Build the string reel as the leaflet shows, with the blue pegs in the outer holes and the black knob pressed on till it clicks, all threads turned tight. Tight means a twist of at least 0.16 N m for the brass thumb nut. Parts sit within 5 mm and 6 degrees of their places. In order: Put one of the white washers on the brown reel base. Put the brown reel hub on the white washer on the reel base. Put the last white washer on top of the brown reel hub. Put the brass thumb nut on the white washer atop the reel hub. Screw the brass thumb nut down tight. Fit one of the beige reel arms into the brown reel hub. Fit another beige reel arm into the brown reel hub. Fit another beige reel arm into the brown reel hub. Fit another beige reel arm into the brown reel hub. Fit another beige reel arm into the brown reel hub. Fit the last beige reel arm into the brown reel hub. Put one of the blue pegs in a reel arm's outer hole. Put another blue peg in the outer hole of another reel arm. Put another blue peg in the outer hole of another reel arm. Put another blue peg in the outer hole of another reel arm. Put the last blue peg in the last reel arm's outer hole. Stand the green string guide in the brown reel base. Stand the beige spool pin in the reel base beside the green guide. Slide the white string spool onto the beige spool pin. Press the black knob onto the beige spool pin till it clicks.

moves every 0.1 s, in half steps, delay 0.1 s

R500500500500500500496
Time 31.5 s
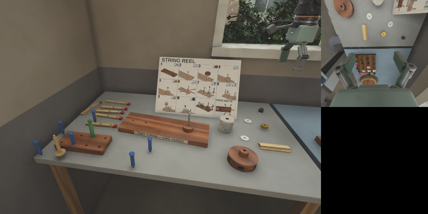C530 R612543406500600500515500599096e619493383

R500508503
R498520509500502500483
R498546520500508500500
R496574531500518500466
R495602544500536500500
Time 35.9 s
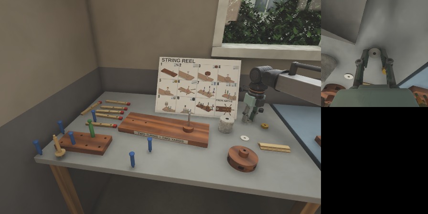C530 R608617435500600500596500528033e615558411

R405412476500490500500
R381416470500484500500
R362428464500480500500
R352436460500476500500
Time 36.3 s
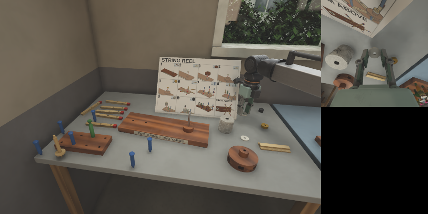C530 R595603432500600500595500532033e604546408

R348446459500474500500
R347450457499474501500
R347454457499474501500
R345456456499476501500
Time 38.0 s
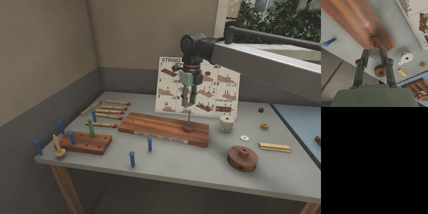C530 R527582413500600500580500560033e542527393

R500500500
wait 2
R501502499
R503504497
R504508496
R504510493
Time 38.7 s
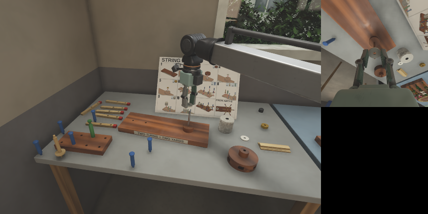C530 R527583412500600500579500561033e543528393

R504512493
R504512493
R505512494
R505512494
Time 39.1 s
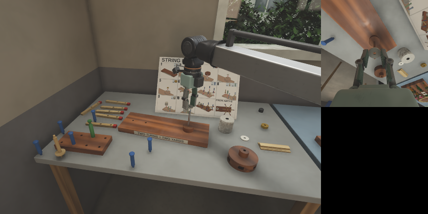C530 R528584411500600500579500561033e543529392

R504512496
R503512494
R501514496
R501514499
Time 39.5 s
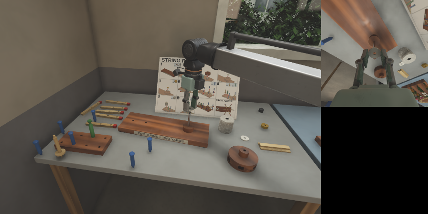C530 R529586411500600500579500561033e544531391

R500514500
R500514500
R500512500
hold
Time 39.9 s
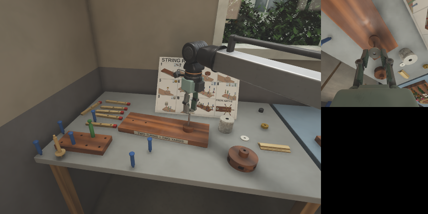C530 R529588410500600500579500561033e544533391

hold
hold
hold
R500512500
R500526500
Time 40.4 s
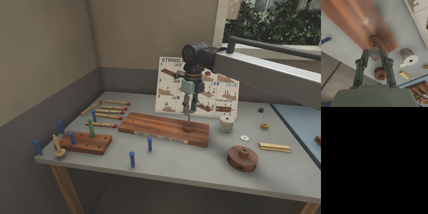C530 R529589410500600500579500561033e544534391

R500548500
R500566500
R500574500
R500572500
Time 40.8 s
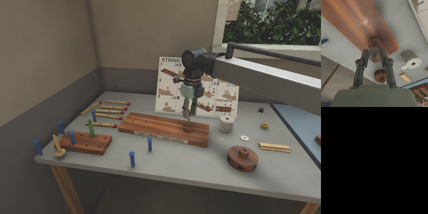C530 R529595410500600500579500561033e544539391

R500554500
R500538500
hold
R500508500
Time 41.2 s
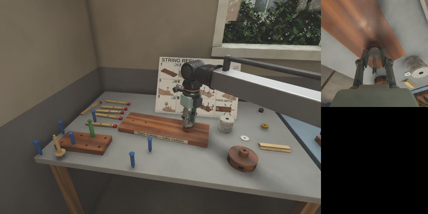C530 R529606410500600500579500561033e544549391

hold
hold
R500500500500500500512
hold
hold
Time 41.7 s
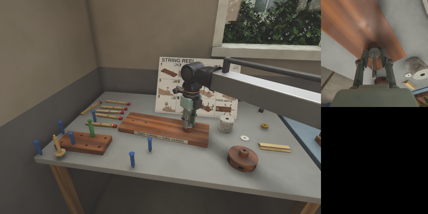C530 R529607410500600500579500561033e544549391

hold
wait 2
R500492500
R500478500
R500450500
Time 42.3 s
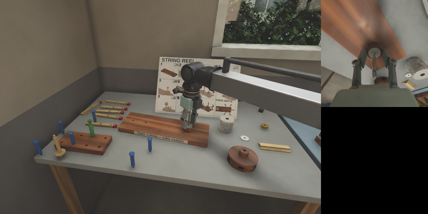C530 R529607410500600500579500561045e544549391

R500416500
R500390500
R501378499
R513390485
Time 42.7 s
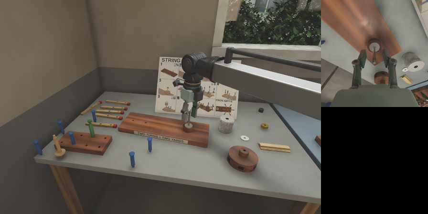C530 R529596410500600500579500561045e544539391

R535418464
R562456438500502500503
R587492414
R600522399500504500503
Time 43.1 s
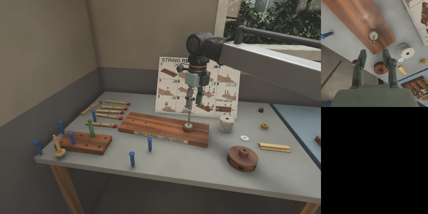C530 R533580406500600500579500561047e548526386

R608538393500504500500
R610548392500506500500
R610550392
R608552390500504500500
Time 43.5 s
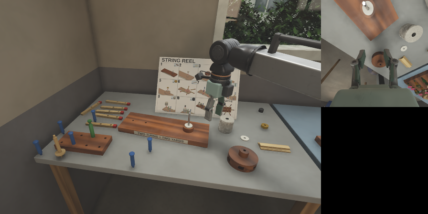C530 R550585389500600500581500559050e565530369

R607552392500504500500
R602552398
R591546410
R572536427500502500500
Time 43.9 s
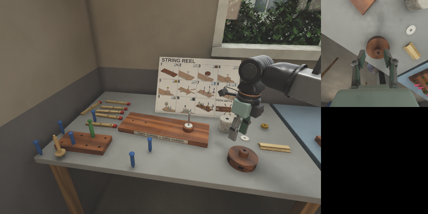C530 R567593372500600501582500557050e582538351

R550526448
R531516469
hold
R505502494
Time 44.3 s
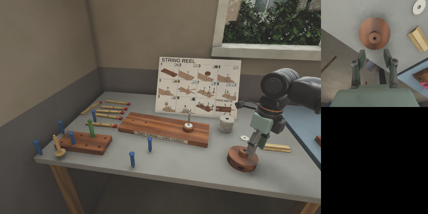C530 R577599362500600501583500556050e592542341

hold
hold
R500500500
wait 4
R495504509
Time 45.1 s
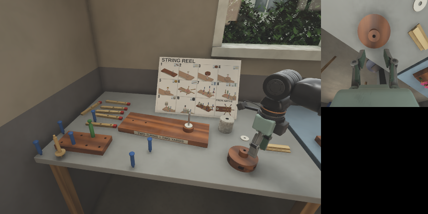C530 R578599361500600501583500556050e592542340

R489508517
R479514532
R472518542
R472518539
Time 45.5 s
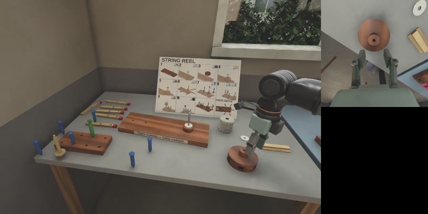C530 R576600364500600501583500556050e591543342

R479518532
R488524516
R496532507
R499538501
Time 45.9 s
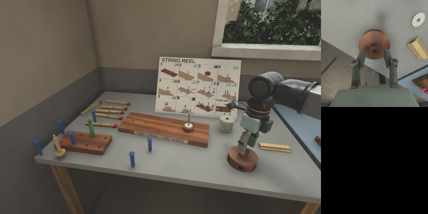C530 R573604369500600501583500556050e587546348

R500536500
R500526500
R500514500
hold
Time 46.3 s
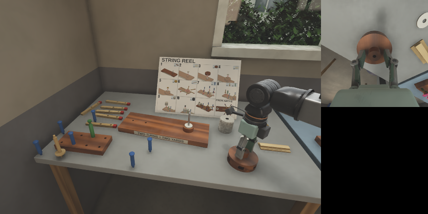C530 R573609369500600501583500556050e587551348

R500500500500500500472
hold
hold
hold
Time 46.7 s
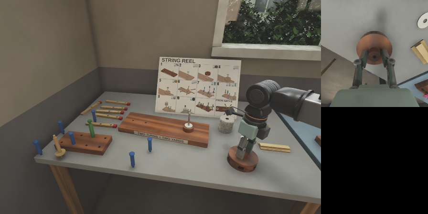C530 R573609369500600501583500556031e587551348

hold
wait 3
R499482501
R495462506
R475428521500502500500
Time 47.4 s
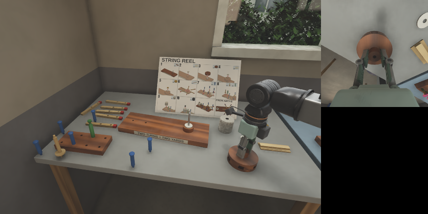C530 R573608369500600501583500556031e587551348

R455402540499504499500
R428386564500508500500
R410384580500510500500
R398392594500512500500
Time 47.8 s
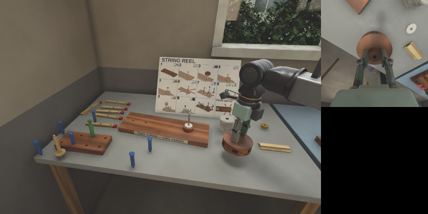C530 R563591378500600500584500554031e577535357

R391402601499514501500
R385420608499514501500
R379440612500514500500
R385466609500510500500
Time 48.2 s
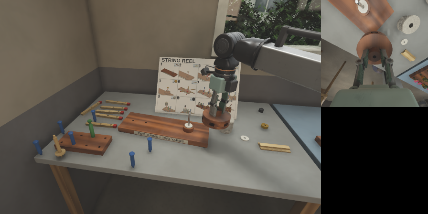C530 R547578393500600500588500548031e565525370

R397488598500508500500
R424502577
R447506552
R472504528
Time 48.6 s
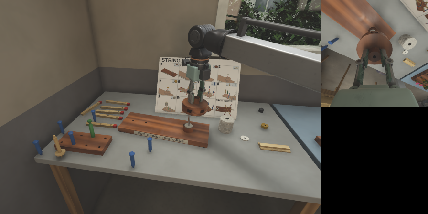C530 R531575408500600499590500544031e547521387

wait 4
R500500500
hold
hold
hold
R500506500
R500514500
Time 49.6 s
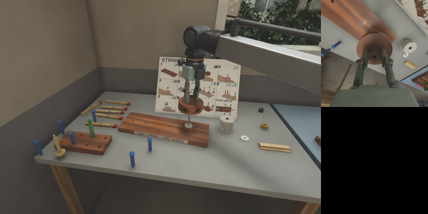C530 R529576410500600500590500544031e544522391

R500522500
R500528500
R500544500
R500562500
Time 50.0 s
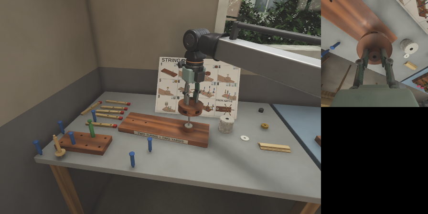C530 R529579410500600500590500544031e544524391

R500580500
R500586500
R500572500
R500552500
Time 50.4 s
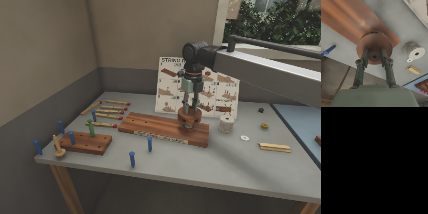C530 R529590410500600500590500544031e544534391

R500526500
hold
hold
hold
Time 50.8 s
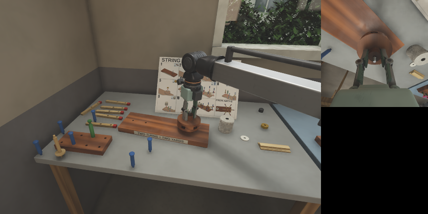C530 R529597410500600500590500544031e544541391

R500500500500500500512
hold
hold
hold
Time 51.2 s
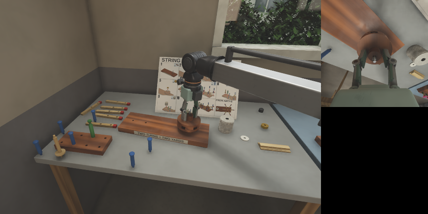C530 R529597410500600500590500544044e544541391

R500498500
R500486500
R500468500
R500436500
R504414498
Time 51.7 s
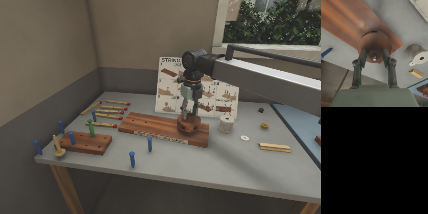C530 R529594410500600500590500544044e544539391

R521414495
R545432490500502500503
R583474484
R615510478500502500504
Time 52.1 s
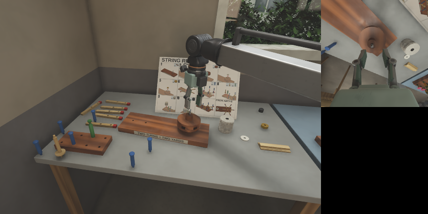C530 R533582409500600500590500543044e547528390

R636544473
R643562471
R645572472500502500500
R642576475
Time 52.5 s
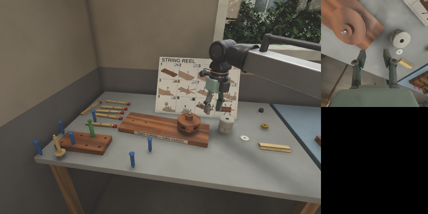C530 R557589405500600500590500543048e571534384

R639584478
R634586484501502499500
R620584490
R602574495
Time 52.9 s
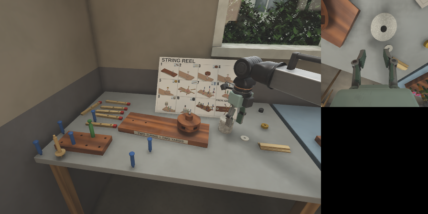C530 R577601402500600500591500542048e586543380

R575558498
R551540501
R527522500
hold
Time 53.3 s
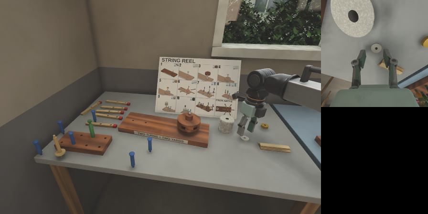C530 R589611402500600500591500542048e599552379

hold
hold
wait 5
R500516500
R500530500
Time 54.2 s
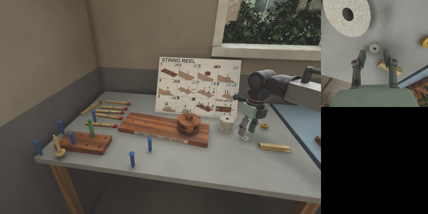C530 R590611402500600500591500542048e600553379

R500540500
R500538500
R501526499
hold
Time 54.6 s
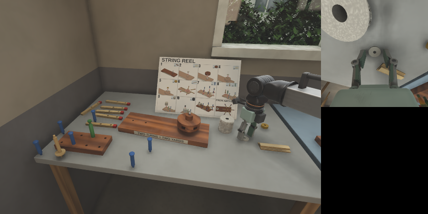C530 R590617402500600500591500542048e600557379

hold
R500502500500500500477
hold
hold
hold
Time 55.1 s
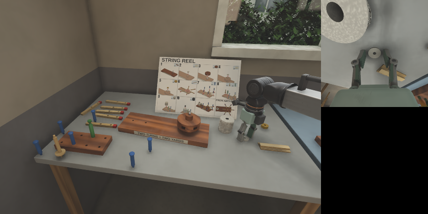C530 R589618401500600500591500542039e600559379

R501502501
hold
hold
R500502500500500500490
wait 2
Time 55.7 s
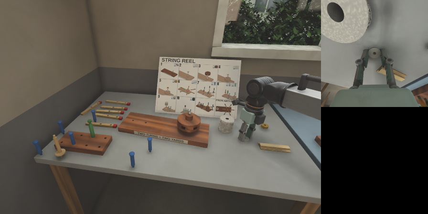C530 R590618402500600500591500542032e600559379

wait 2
R500488500
R496468499
R480436495
R461408492500496500500
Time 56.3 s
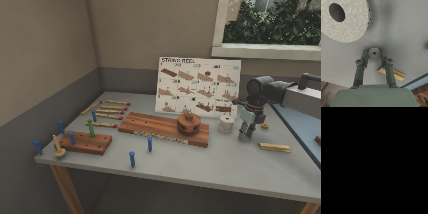C530 R590617402500600500591500541032e600557379

R430396493500492500500
R402394500500486500500
R377408510500484500500
R364420522500482500500
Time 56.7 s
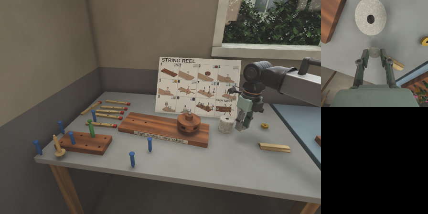C530 R578599401500600501589500546032e587541379

R356434531500482500500
R352442535499482501500
R349450538499482501500
R352458538499484501500
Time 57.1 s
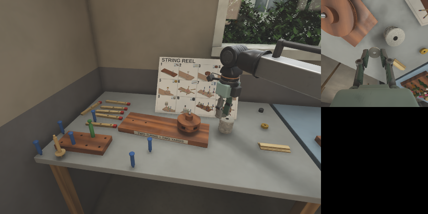C530 R558589405500600500585500553032e571534383

R363470534500486500500
R380478528
R410486521
R438492514
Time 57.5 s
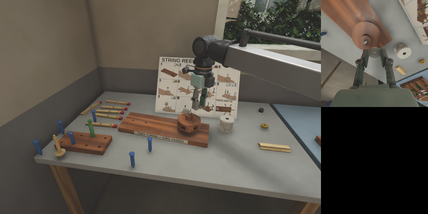C530 R535583410500600500580500560032e550528390

R468496509
hold
hold
hold
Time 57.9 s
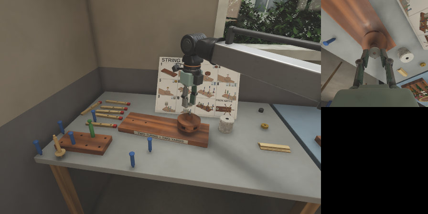C530 R527582412500600500580500561032e542527393

hold
R500500500500498500500
hold
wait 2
R500502500
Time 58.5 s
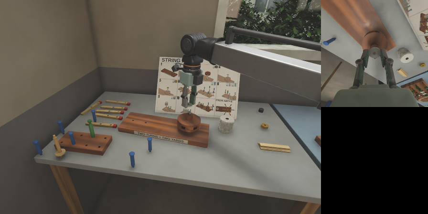C530 R527582412500600500579500561032e542527393

R501504499
R504508496
R505510494
R505512494
R505512494
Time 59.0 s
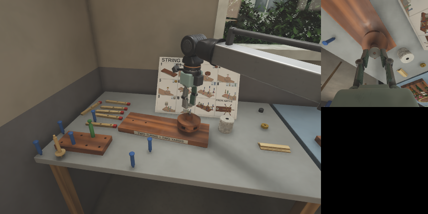C530 R528583412500600500579500561032e543529392

R505512494
R505512494
R504512496
R504514496
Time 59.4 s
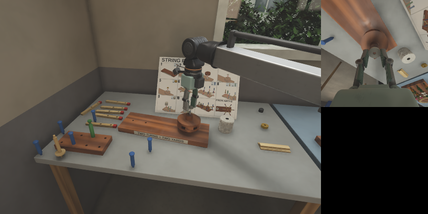C530 R529585411500600500579500561032e544530391

R503514497
R503514497
R501514499
R499514499
